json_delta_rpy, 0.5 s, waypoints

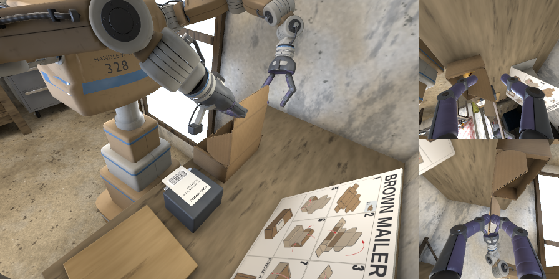R 537 -56 1093, 19 71 -67, -98 12 -16, 0, tips 0 -5 145, 0 8 146. L 569 206 1023, 20 -46 -86, 94 -18 31, 43, tips 0 30 146, 0 -30 146. Base. Camera 694 -440 1357, -38 65 -65, 83 55 7

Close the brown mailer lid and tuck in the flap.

{"right": {"position": {"x": -12.1, "y": 1.4, "z": -3.6}, "rotation": {"roll": -2.4, "pitch": -20.9, "yaw": 0.4}, "thumb": {"thumb_x": 0.0, "thumb_y": 28.1, "thumb_z": -19.5}, "index": {"index_x": 0.0, "index_y": -39.7, "index_z": -30.6}}, "left": {"position": {"x": 0.1, "y": -0.3, "z": -0.1}, "thumb": {"thumb_x": 0.0, "thumb_y": 0.1, "thumb_z": 0.0}, "index": {"index_x": 0.0, "index_y": -0.3, "index_z": 0.1}}, "base": {"forward": -0.2, "left": -0.1, "turn_left": 0.0}}
